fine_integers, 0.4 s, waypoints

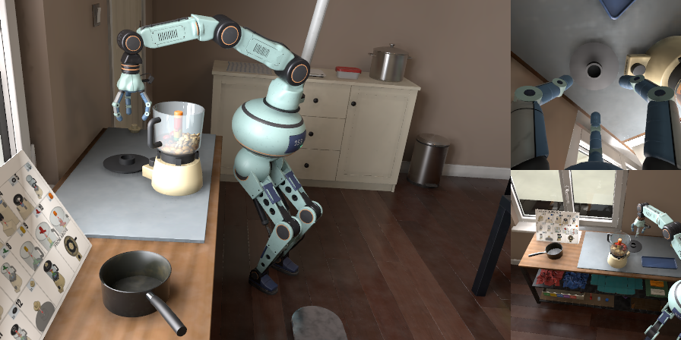R -296 -643 203, 0 -1 -100, 85 -52 1, 78, tips 0 -47 147, 40 24 146, -41 23 146. Base. Camera 926 -1697 694, -50 77 -39, 82 57 9
-29560,-64260,20270,27304,15320,-17,7771,0,-4702,14692,4042,2366,14645,-4070,2294,14636,0,0,0

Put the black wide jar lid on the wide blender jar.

-30288,-65692,8577,27376,15209,-6,7775,0,-4649,14691,4014,2379,14645,-4104,2303,14639,16,17,0
